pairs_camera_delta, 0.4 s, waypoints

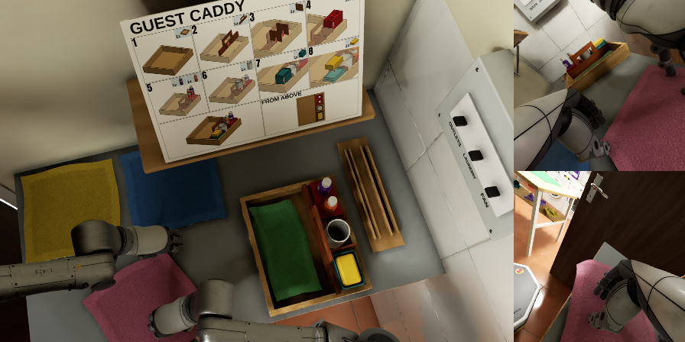R -194 375 1139, -4 35 94, -97 22 -13, 32, tips 15 27 134, 25 75 135, 6 74 135, -11 75 131. L -239 206 1199, 1 34 94, -97 23 -8, 32, tips 15 -26 134, 25 -75 135, 7 -75 136, -11 -75 131. Base. Camera 2083, 1 -34 -94

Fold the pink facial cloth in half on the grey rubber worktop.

R: position x=+8 y=+0 z=+6 rotation rx=+0.1 ry=-2.4 rz=-7.1 grip=-1 thumb thumb_x=+0 thumb_y=+0 thumb_z=+0 index index_x=+0 index_y=+0 index_z=+0 middle middle_x=+0 middle_y=+0 middle_z=+0 ring ring_x=+0 ring_y=+0 ring_z=+0 | L: position x=-13 y=+24 z=-2 rotation rx=+0.3 ry=-1.1 rz=-2.9 grip=-1 thumb thumb_x=+0 thumb_y=-1 thumb_z=+0 index index_x=+0 index_y=+0 index_z=+0 middle middle_x=+0 middle_y=+0 middle_z=+0 ring ring_x=+0 ring_y=+0 ring_z=+0 | base forward=+0 left=+0 turn_left=+0.0
